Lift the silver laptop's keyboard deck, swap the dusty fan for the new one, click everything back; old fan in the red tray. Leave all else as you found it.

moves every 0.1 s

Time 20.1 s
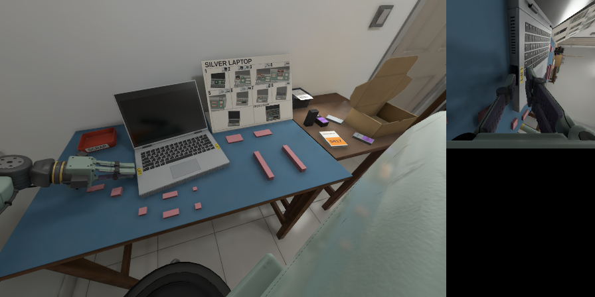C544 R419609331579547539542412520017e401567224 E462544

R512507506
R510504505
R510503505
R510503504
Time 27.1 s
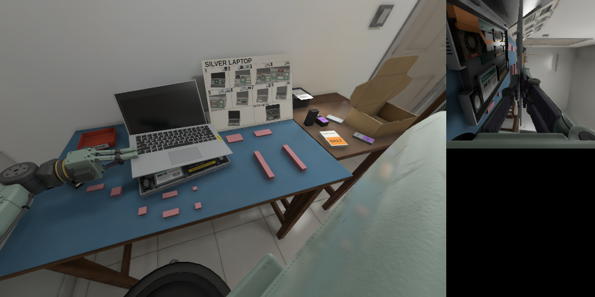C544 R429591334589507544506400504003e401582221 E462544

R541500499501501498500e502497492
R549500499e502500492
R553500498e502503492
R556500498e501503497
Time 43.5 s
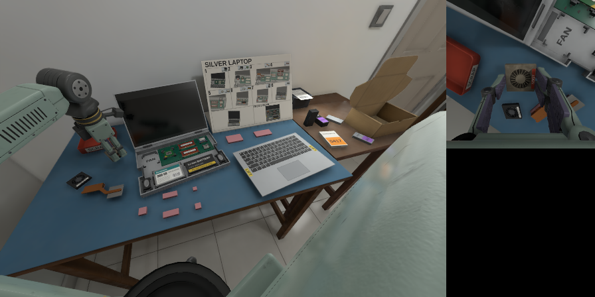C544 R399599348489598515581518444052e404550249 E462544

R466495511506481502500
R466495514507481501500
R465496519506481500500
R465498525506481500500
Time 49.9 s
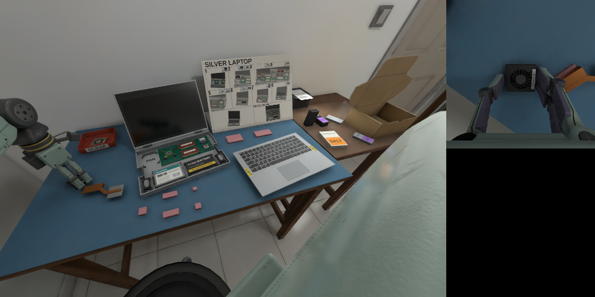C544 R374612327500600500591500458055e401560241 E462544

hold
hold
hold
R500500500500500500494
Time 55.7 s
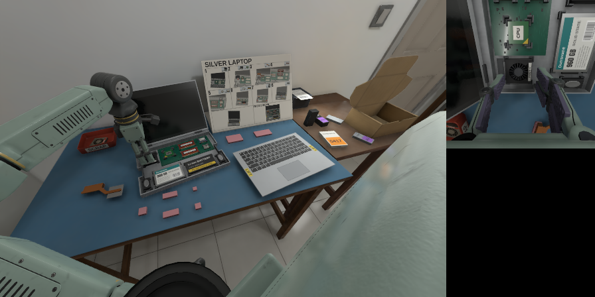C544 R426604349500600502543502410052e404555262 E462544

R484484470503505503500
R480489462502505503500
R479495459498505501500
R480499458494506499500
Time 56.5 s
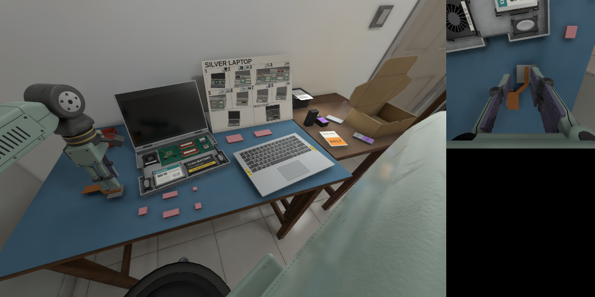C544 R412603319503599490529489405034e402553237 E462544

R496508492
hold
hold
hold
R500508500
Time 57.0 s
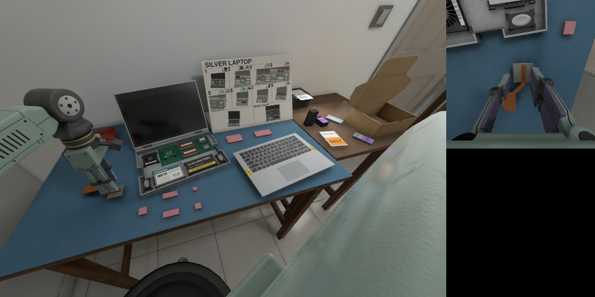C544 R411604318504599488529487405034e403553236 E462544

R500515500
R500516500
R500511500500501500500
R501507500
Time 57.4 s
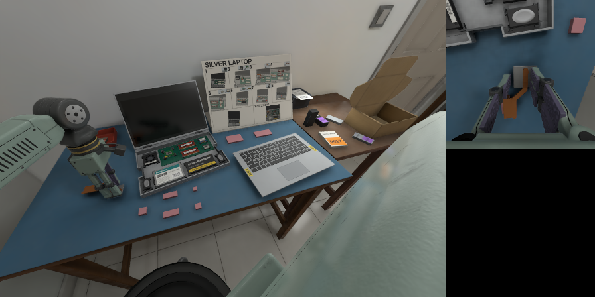C544 R411610318504599488528487405034e402556236 E462544

hold
hold
R500503500500500500486
hold
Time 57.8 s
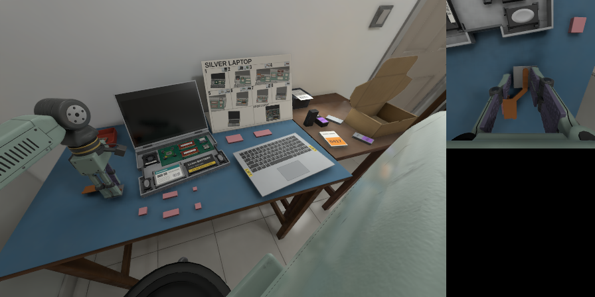C544 R411610318504599487528487405034e402556236 E462544

hold
R500504501
hold
hold
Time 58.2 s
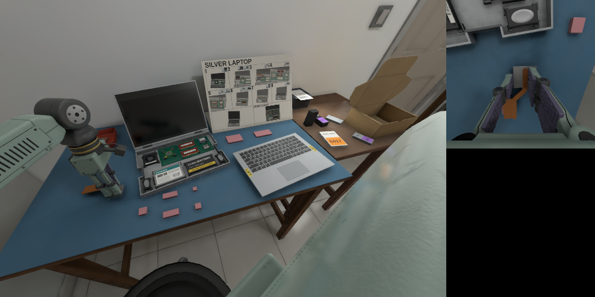C544 R411610318504599487528487405026e402556236 E462544

R500504500500500500493
R500504500500500500504
R500501500
R500497501
R500491501
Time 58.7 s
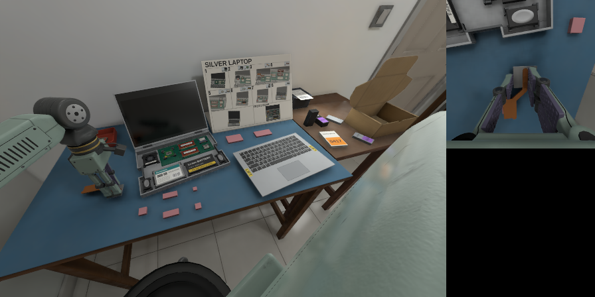C544 R411609318504599487528486405025e402556236 E462544

R500485500
R500487500
R500493500
R500498500
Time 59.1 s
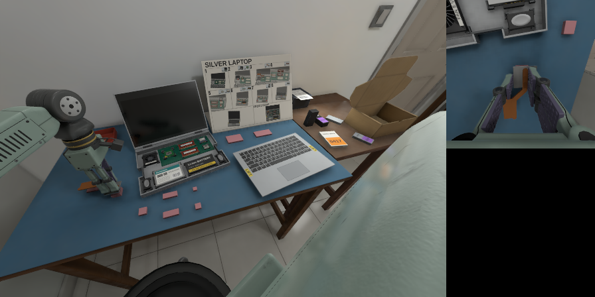C544 R411605318504599487528487405025e402554236 E462544

hold
hold
R504494507503499501500
R510488515506498503500
R519487527510497505500
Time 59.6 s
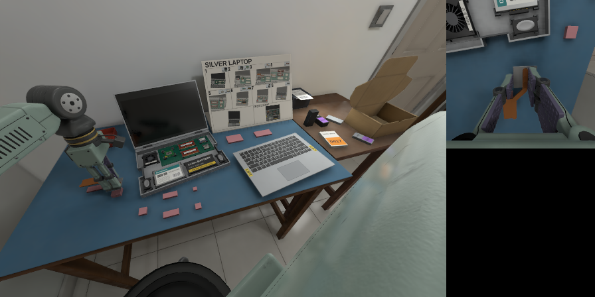C544 R413603321502600491529491405025e403552237 E462544

R526489538514496507500
R531493544512495506500
R532496545508495503500
R532500546502495500500
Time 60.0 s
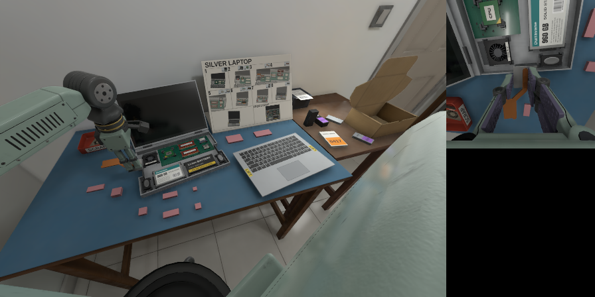C544 R423599336495600505535507407025e404549248 E462544

R533502546496495497500
R532506543491495494500
R530509540488496493500
R522512529490497494500
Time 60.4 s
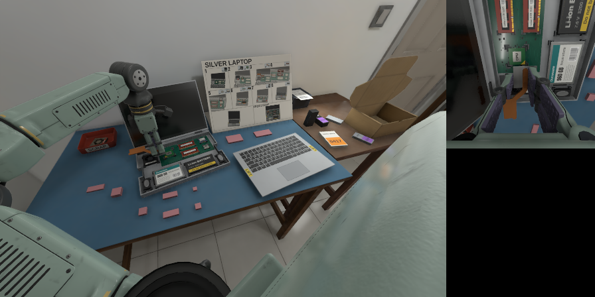C544 R438601357502600494542494410025e410549274 E462544

R514513518493498496500
R506508507
hold
R500500500
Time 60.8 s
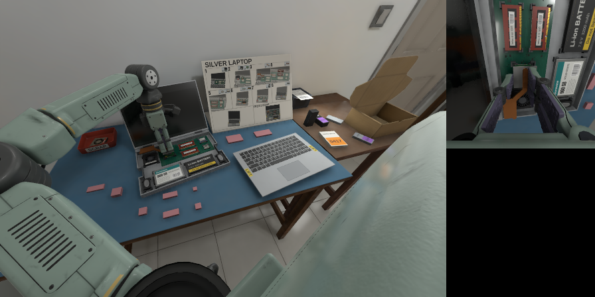C544 R442605362505599488544487411025e413552282 E462544

hold
hold
hold
R500506500
R500512500
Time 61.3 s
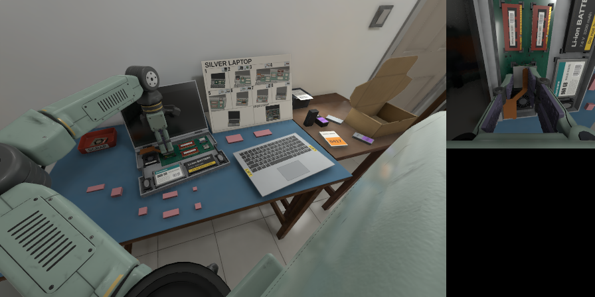C544 R442607362505599488543487411025e413552282 E462544

R500513500499500500500
R499510500
R500505500
hold
hold
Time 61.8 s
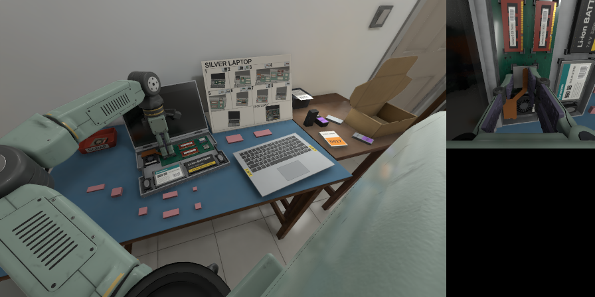C544 R442610362506599488543487411025e412554283 E462544

R500507499
R500512499
R500516499
R500519499
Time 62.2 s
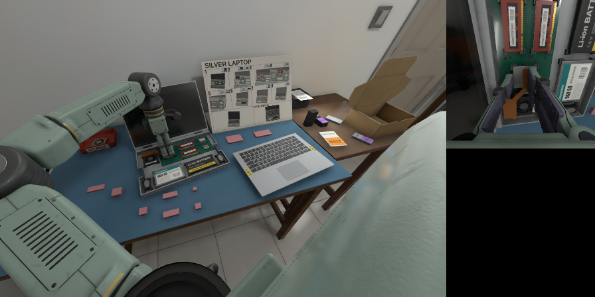C544 R442610362506599488543487411025e412555283 E462544

R500520499
R500519499
R500511499
R500503500
R500502500
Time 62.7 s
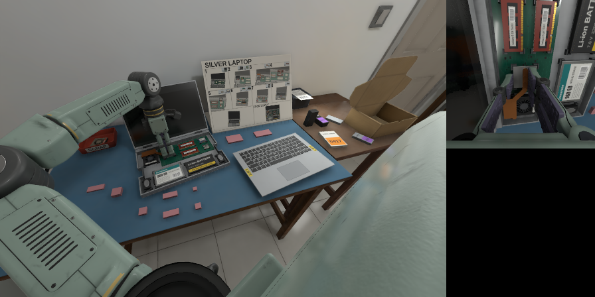C544 R442610362506599488543487411025e412554283 E462544

hold
hold
R500502500500500500510
R500502500500500500509
hold
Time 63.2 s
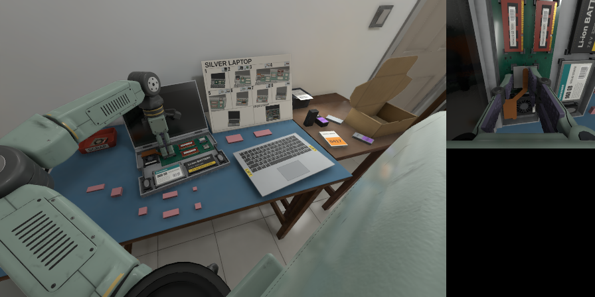C544 R442610362506599488543487411031e412554283 E462544

hold
R500496499
R500485499
R503477498500498499485
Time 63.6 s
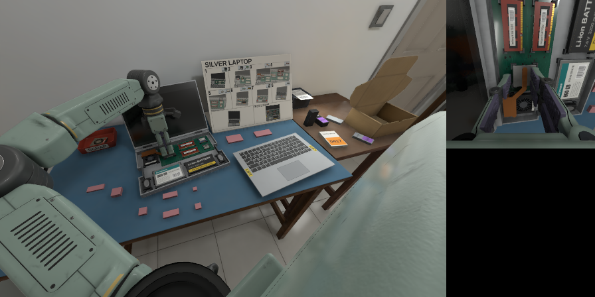C544 R442607361506599488543486411035e413553282 E462544

R508478495499494496500
R514484492497491493500
R519491489496488491500
R523495487496486489500
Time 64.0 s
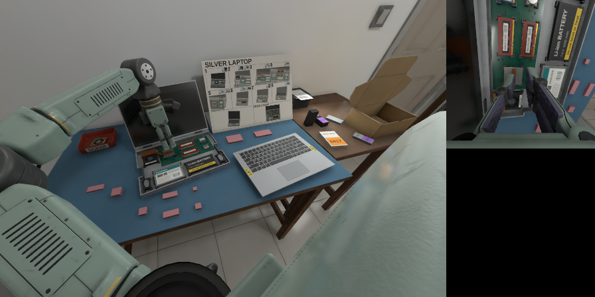C544 R447600359516598486552480417020e412551281 E462544

R524498485496485488500
R524498486495485488500
R524498486495485488500
R524498487496485488500
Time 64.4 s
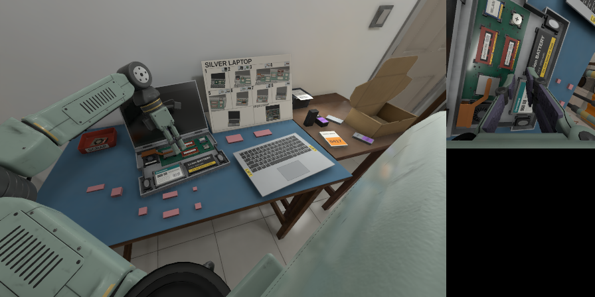C544 R458599353535593486565465432020e409554276 E462544

R523499486496485488500e491507483
R524499486495484488500e491507481
R523498487496485488500e491508480
R523498487496485488500
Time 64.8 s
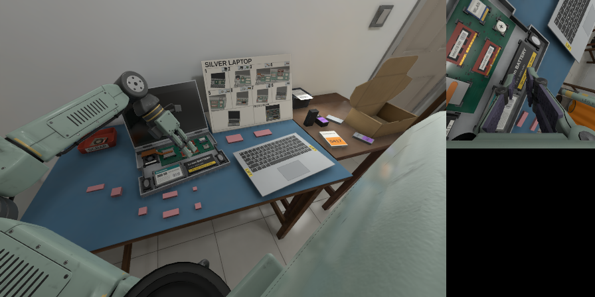C544 R468598347553584491571450450020e405557268 E462544

R523498487496485488500
R524498487496485488500
R523498487496485488500
R523498486496485487500
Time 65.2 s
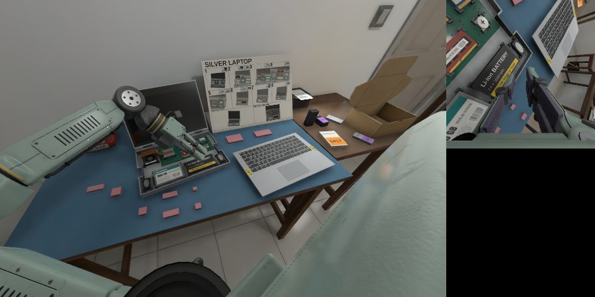C544 R478597341568574500570435470020e402561258 E462544

R523498487496486488500
R524497487496485488500
R523498487496485488500
R522498486496485488500
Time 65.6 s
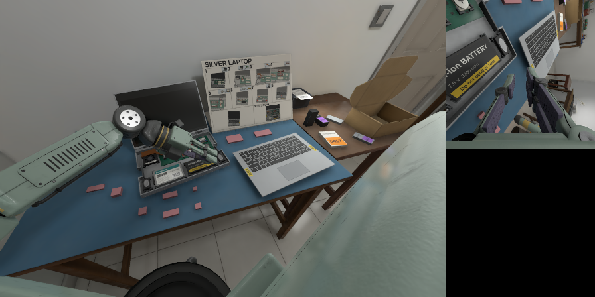C544 R488596336578561512562423488020e400565248 E462544

R523498487496485488500
R523499487496485488500
R524501487496485488500
R524506488496486489500
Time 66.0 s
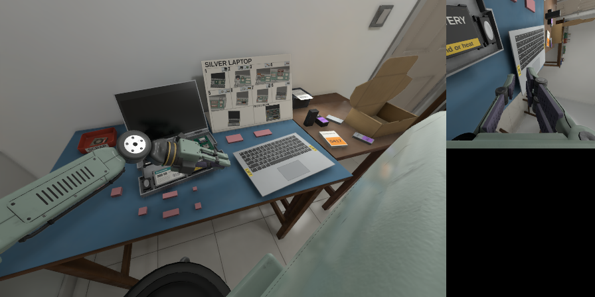C544 R498596331583548527549413506020e399568237 E462544

R525512491496487489500
R522517494497490491500
R516520498499494495500
R510517500499497498500
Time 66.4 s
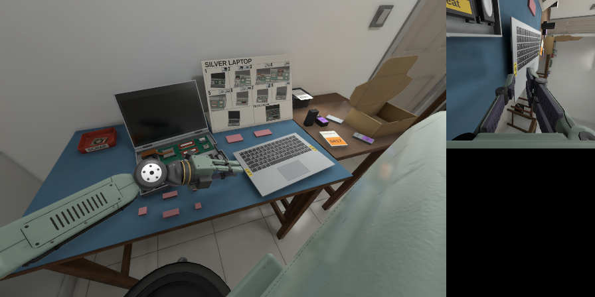C544 R507603328584539538536408516020e399568235 E462544

R504509500
hold
hold
hold
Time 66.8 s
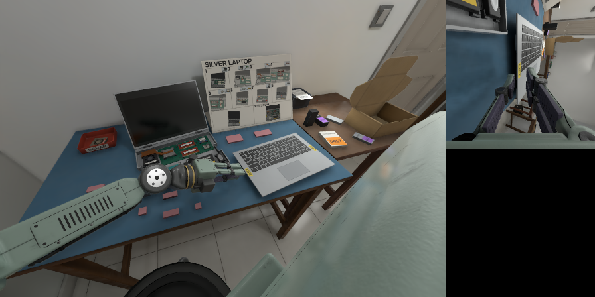C544 R508605328584539538535408517020e399568236 E462544

R506505503501500499500
R512509507502500497500
R516510508502501497500
R515509507501500497500
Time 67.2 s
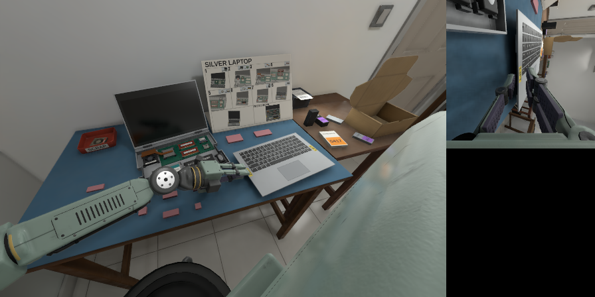C544 R514608330585535539532406514020e399571242 E462544

R514507506
R513505506
R512503505
R511503505
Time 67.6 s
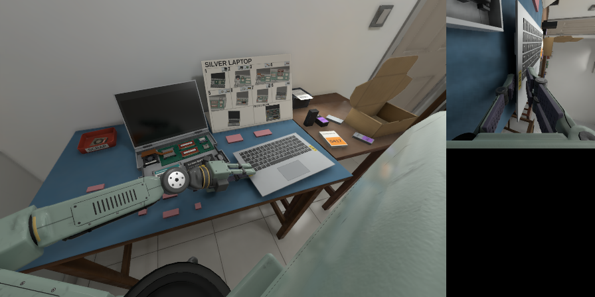C544 R519610333585534539531406515020e399569251 E462544

hold
R502500501
hold
R500500500500500500480
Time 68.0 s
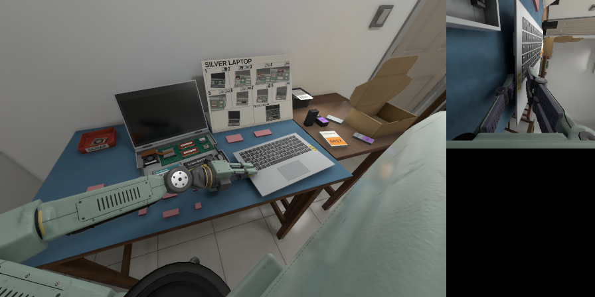C544 R520611334585534539531406515020e400568254 E462544

R500500500
hold
hold
hold
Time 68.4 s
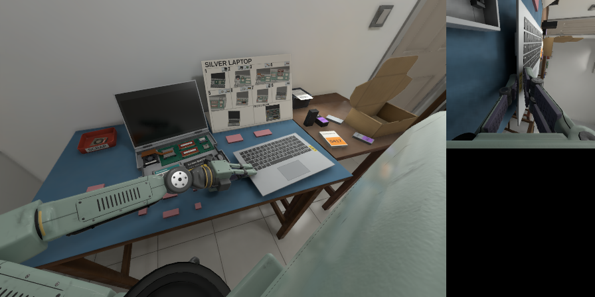C544 R520611334585534539531406514011e400568254 E462544

hold
hold
hold
R500499500500500500500
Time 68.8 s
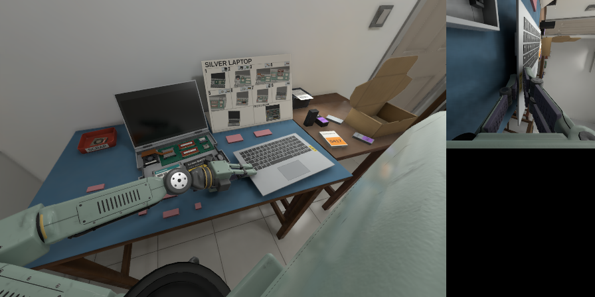C544 R520610334586532540529405513010e399571253 E462544

R500494500501500497500
R501488501502500494500
R502481501503500490500
R501476501503500489500
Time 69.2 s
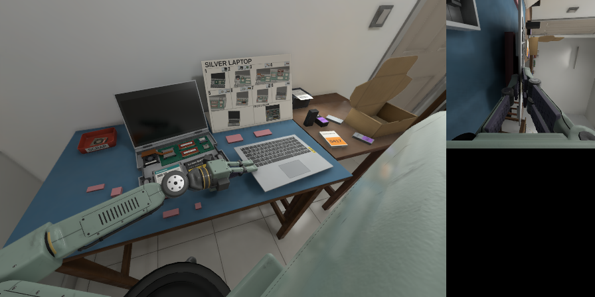C544 R521604334590516541515401506004e398586249 E462544

R500473501503500491500
R499471500503500494500
R499472500502500496500
R500479500501500497500
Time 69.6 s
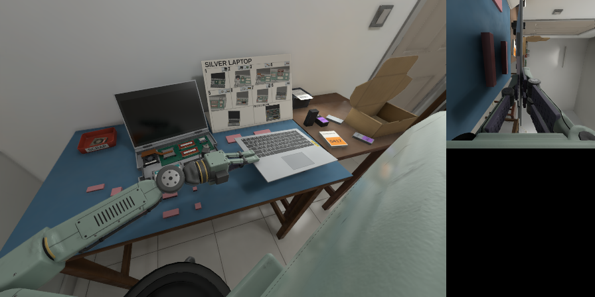C544 R520592334591509541508400504004e399591247 E462544

R500489500
R500497500
hold
R500500500501500498500
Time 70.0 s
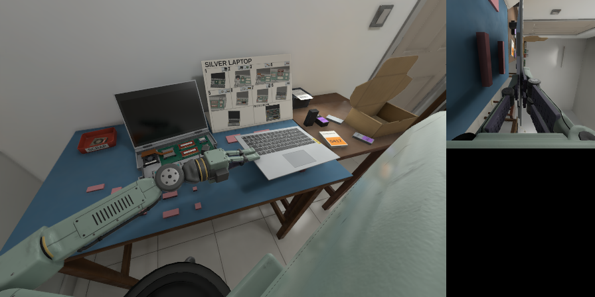C544 R520591334591508541508400504003e399591247 E462544

hold
hold
R487499500501499498500
R472500500
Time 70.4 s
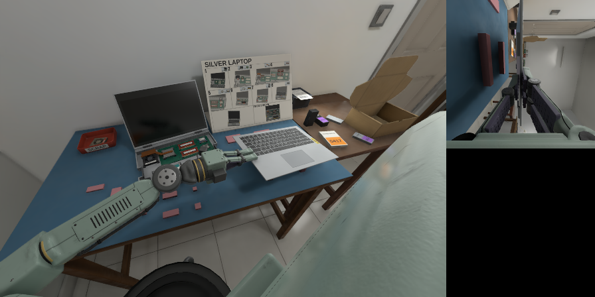C544 R517591334591507541507400503003e399593245 E462544

R457500501
R450501501
R446501502501499499500
R445501501
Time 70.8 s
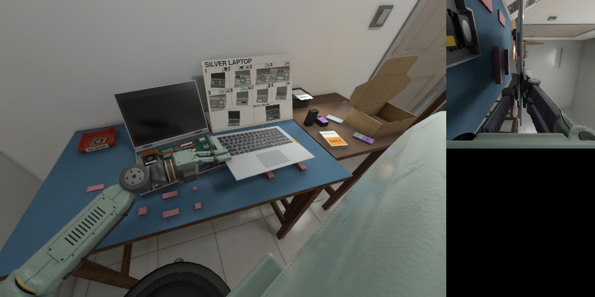C544 R499592334591507541507400503003e402603230 E462544

R444500501
R445501502500499499500
R444501502
R446501501501498499500
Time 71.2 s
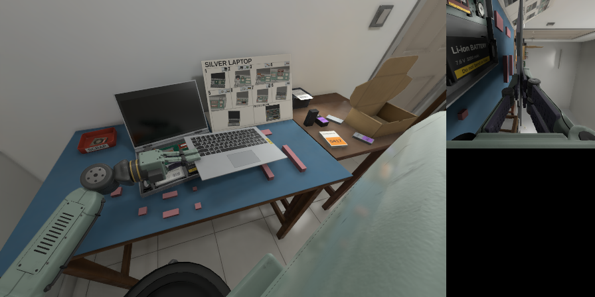C544 R472593334591508542507400504003e404607221 E462544

R444500501
R445501502
R444501502500499499500
R445501502
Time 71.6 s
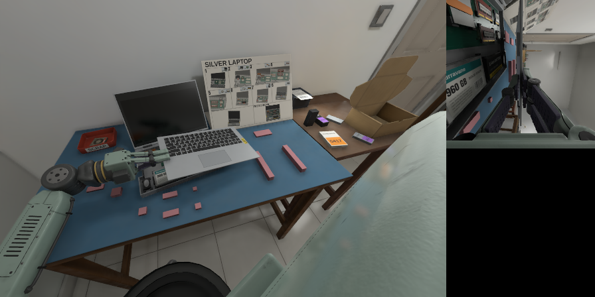C544 R449593334590508543507400504003e405607220 E462544

R447500501
R449500502501499499500
R457501502
R466500501
